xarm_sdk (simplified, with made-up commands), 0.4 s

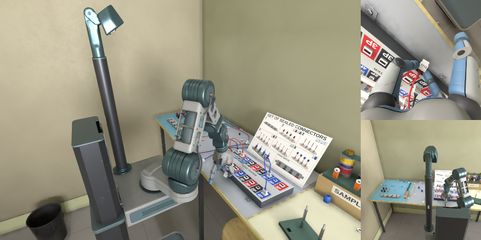R 441 -20 46, 25 -2 -97, 5 100 0, 18, tips 0 -17 158, 106 0 152, 0 19 157, -106 0 152. Base. Camera -129 -678 731, 39 83 -40, 89 -45 -5
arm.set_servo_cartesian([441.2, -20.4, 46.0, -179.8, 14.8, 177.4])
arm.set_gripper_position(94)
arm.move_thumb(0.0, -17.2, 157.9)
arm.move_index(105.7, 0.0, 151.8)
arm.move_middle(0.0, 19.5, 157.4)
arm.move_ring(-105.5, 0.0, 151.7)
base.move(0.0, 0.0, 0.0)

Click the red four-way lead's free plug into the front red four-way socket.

arm.set_servo_cartesian([440.8, -20.3, 36.0, -179.8, 14.3, 177.3])
arm.set_gripper_position(13)
arm.move_thumb(0.0, -13.4, 156.4)
arm.move_index(114.4, 0.0, 145.9)
arm.move_middle(0.0, 14.3, 155.6)
arm.move_ring(-114.1, 0.0, 145.9)
